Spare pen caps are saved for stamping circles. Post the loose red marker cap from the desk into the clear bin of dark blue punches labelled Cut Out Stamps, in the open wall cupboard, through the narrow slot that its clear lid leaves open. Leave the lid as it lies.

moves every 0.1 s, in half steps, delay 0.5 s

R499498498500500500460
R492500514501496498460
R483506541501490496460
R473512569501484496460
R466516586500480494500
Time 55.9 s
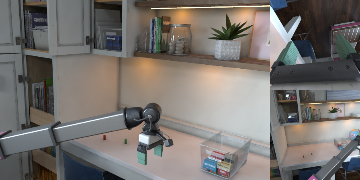C512 R523631521500600500435500424094e500589527

R462518595500476492500
R458518601502474492500
R458518603502474492500
R459518605502476492500
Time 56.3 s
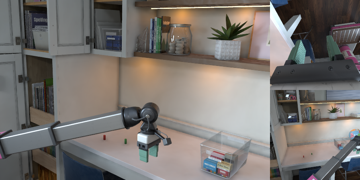C512 R521632527501600500438501421043e498590530

R460520603500476492500
R460520603500476492500
R458518603502474494500
R458518603502474494500
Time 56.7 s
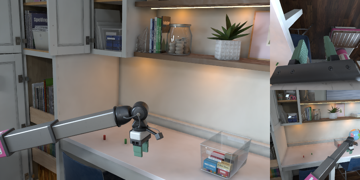C512 R512637550507600501455504411043e485595553

R460518603502474492500
R459520605502476492500
R460520603502476492500
R458518603502474492500
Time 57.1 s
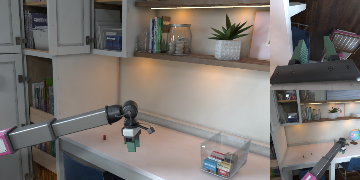C512 R504641572512599503472506404043e474600572

R458518603502474492500
R460518603502476492500
R460520603502476492500
R460520603502474492500
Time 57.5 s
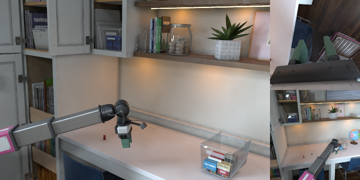C512 R497645591516599505487508401043e467603585

R457518604502474492500
R459518605502476494500
R458518603500476494500
R460518603500474492500
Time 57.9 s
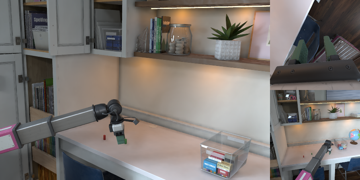C512 R489650613520598509506508401043e456608603

R458518603502474492500
R460518603502474492500
R460518603502474492500
R459518605502476492500
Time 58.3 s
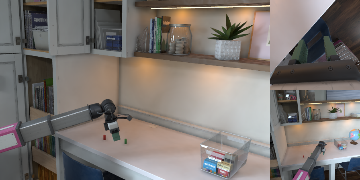C512 R481654636522596514524508403043e447613621

R457518604502476494500
R457518604502474492500
R458518603502474492500
R461518599502476492500
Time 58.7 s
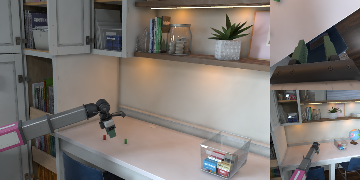C512 R472659660526595519544506410043e436618642

R462516593502478494500
R467514584502480494500
R470510573501482496500
R475508562501484496500
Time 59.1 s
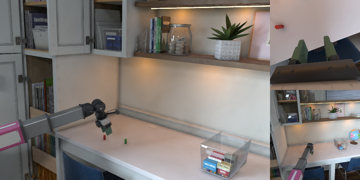C512 R464663680527593523558504418043e430622655

R478506550501486496500
R483506539501490496500
R489502524501494498500
hold
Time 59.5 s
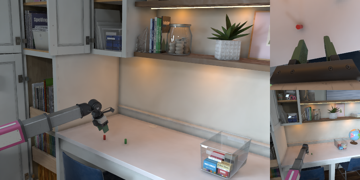C512 R457667699527592528570501428043e423626671

hold
R501498498502500501500
hold
R500500500502500499500
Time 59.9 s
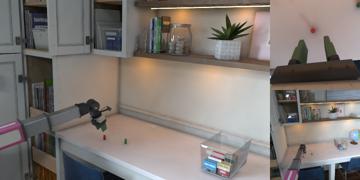C512 R453669709527591530576499435043e419629680

R505508505508500494500
R510518511516500488500
R513524514521500483500
R513526514522500481500
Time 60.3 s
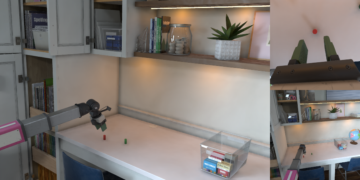C512 R453669710526591531576500435043e419629681

R515528514521500483500
R513524514521500485500
R513522514516500486500
R510520511513500489500
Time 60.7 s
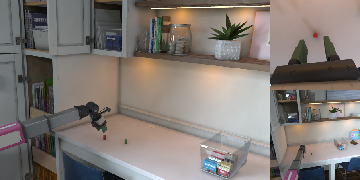C512 R454673712533586539576500435043e417634679

R508516508510500492500
R505510503508500494500
R504504501
hold
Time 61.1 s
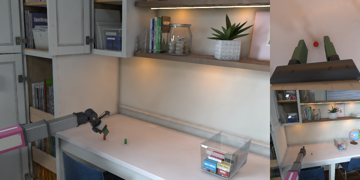C512 R457679715543575550576500435043e416644677

hold
R499496498500500500495
hold
R499496498500500500495
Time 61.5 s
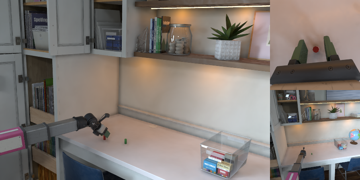C512 R459682717546570554576500435043e415649676

R501496498500500500495
R500496500500500500495
R500496500500500500495
R499496498500500500495
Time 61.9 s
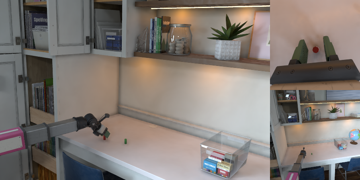C512 R459682717546570554576500435038e415649676

R499496498500500500495
R501496498500500500495
R501498498500500500495
R501498498500500500495
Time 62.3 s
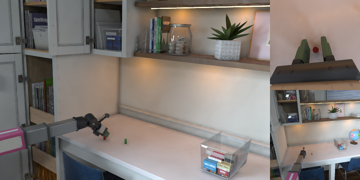C512 R459682717546571554576500435028e415649676

R499496498500500500495
R499496498502500501495
hold
R501496498500500500495
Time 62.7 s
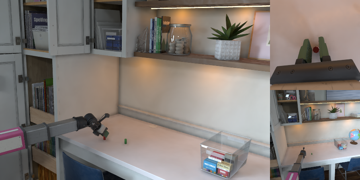C512 R459682717546571554576500435018e415649677

hold
hold
hold
hold
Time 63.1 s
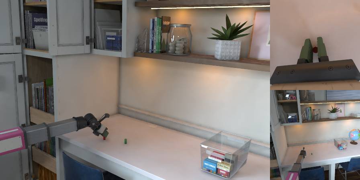C512 R458682717546570554576501435015e415649676

hold
R499494498
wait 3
R501474498
R501450498
R498424499
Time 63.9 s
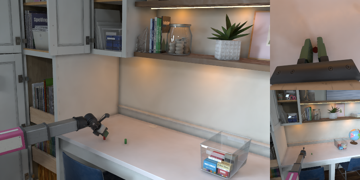C512 R459682717546571554576500435015e415649676

R497410505
R495396511
R493388517
R492386523500500500500
R489386524
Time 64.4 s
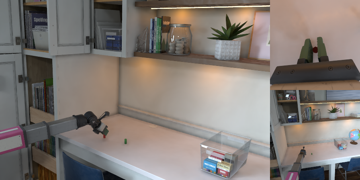C512 R459676717546571554576500435015e415641677

R489386524
R489386524500498500500
R491386527
R491386527
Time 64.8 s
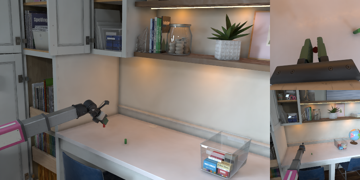C512 R457654720546571554576500435015e415622680

R489386526499500502500
R489388524
R489388524
R489386524500498500500
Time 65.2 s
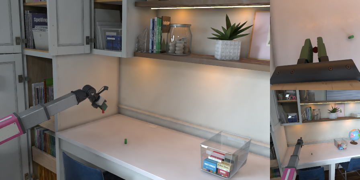C512 R456634725545571554576500435015e414606684

R489386526
R491386525
R491386525500500500500
R489386524
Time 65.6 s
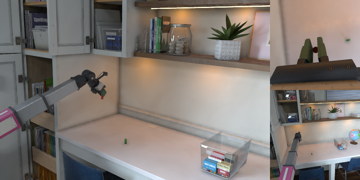C512 R453608731544572553577500436015e413580691

R489386524
R489386524500498500500
R491386525
R489388524499500502500
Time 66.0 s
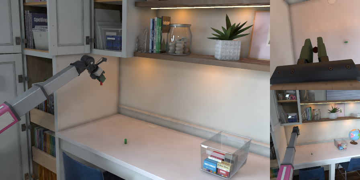C512 R451585737544572553577500436015e412559697

R489386524499500502500
R489386524
R489384524
R489386524
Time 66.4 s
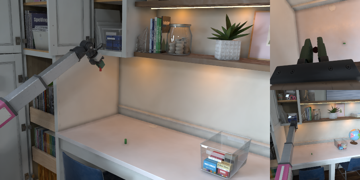C512 R449565742544573553577500436015e412542701

R489386524500498500500
R489388524
R490388522
R492394523500500500500
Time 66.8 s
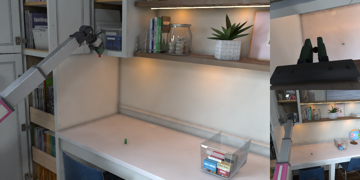C512 R447542747543573553577501437015e411521707

R493404519
R493416517499500502500
R492428512
R493438511
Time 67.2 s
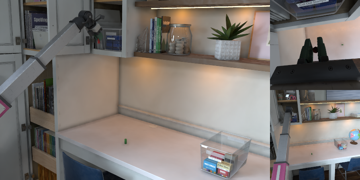C512 R445519753542574553578500437015e410499713

R496452507
R497462503
R498478499
R499490498
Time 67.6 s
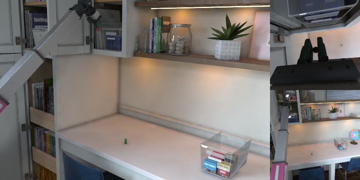C512 R444500758542574553578500437015e409480718

hold
hold
hold
hold
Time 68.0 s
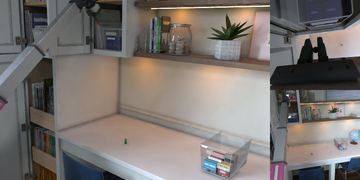C512 R443490760542574553578501437015e409470721

hold
R500496494
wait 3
R511496499501508498500
R523496500502518494500
R534498503502526492500
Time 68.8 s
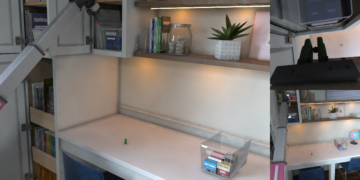C512 R443489760542574553578501437015e409469721

R539498502503530490500
R543498503503532490500
R543500503505534491500
R545500504505536491500
R545500502505536489500
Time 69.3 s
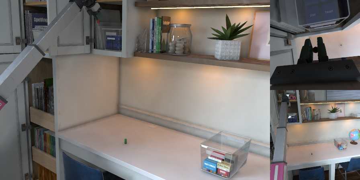C512 R445489761546573550574500433015e409470722

R543498501503534488500
R541498501503534490500
R537498502505532491500
R532498498505530491500
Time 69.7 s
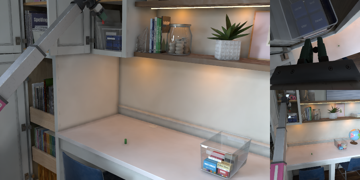C512 R453489762561569540557497418015e410472728

R530498496502522494500
R530500496501514496500
R540502496
R551504497
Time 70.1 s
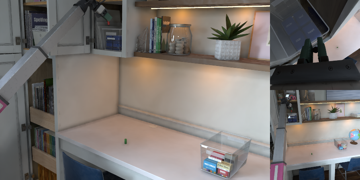C512 R462490763574563524535496406015e413475736

R552506498
R544508497500502500500
R530512496
R518516495
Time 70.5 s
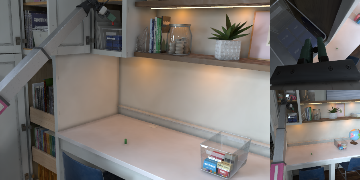C512 R469491763580559513519496402015e417477742

R506520493
R502522494
R499520496
R501516496
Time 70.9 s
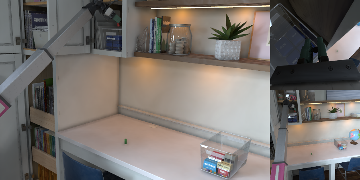C512 R480493763580559512517496402015e427479743

R501508496
hold
hold
R499496498500498500510
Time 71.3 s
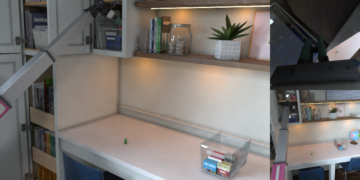C512 R482497763580559512517496402015e428483742

R499498498500498500508
hold
R499496496
hold
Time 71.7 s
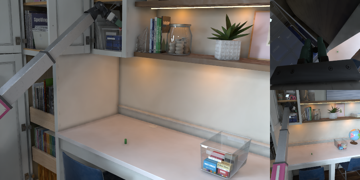C512 R482500763580559512517496402015e428486742

R487490494
R471482492
R452474485
R439472479
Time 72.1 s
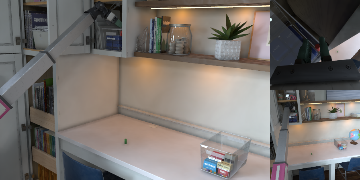C512 R482500763580559512518496402023e428486742

R427478472500496506500
R421490464500488515500
R420498458499484520500
R425500457499484518540
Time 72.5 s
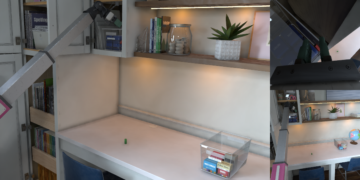C512 R479499763580559512518496402023e425485742

R436502462498486516540
R445504466498486514540
R454500471499488512538
R461498475499492510500
